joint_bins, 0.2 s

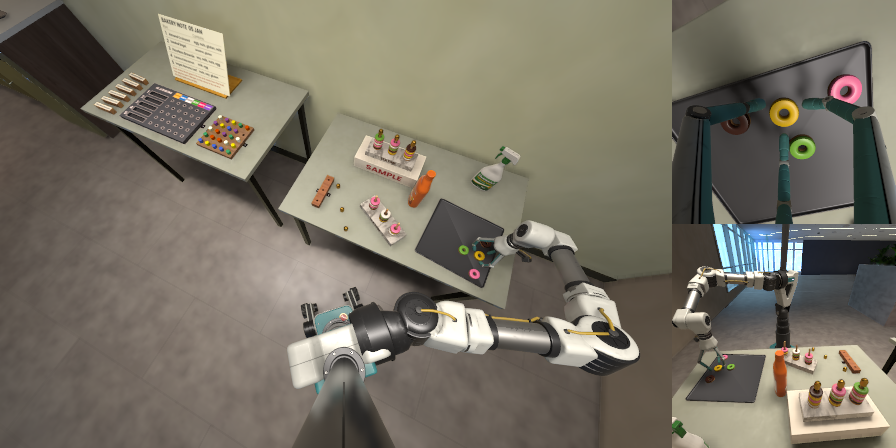R joints 78 120 -101 85 -78 64 57, 166 -731 31, 0 0 -100, 9 100 0, 58, tips 0 -36 199, 31 18 199, -31 18 199. Torso joints 264. Base. Camera 125 -29 1039, 35 -10 -93, -29 -96 -1

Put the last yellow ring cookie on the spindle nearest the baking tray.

129 126 123 127 128 124 128 71 128 132 128 125 126 128 132 125 128 128 128 128 128
